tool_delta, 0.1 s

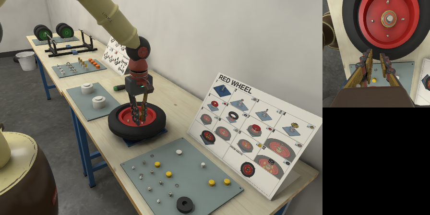R -73 495 740, -1 100 1, 83 0 55, 20. Base. Camera 612, 1 52 86, 100 -3 0

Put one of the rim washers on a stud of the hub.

R453480508500499500500 B500500500
